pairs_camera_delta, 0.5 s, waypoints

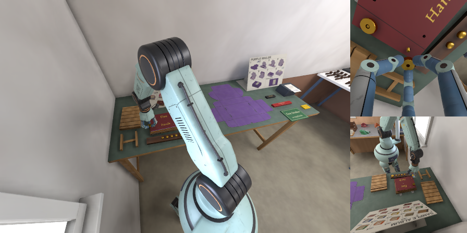R -172 57 791, 1 65 76, 32 72 -62, 19, tips 0 -18 146, 14 8 146, -16 8 146. Base. Head -43 50. Camera 731, 0 -65 -76

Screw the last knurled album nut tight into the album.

position x=+12 y=-4 z=+15 grip=-15 thumb thumb_x=+0 thumb_y=+9 thumb_z=-4 index index_x=-10 index_y=-6 index_z=-6 middle middle_x=+11 middle_y=-6 middle_z=-6 | base forward=+0 left=+0 turn_left=+0.0 | head pan=+0.1 tilt=+0.0
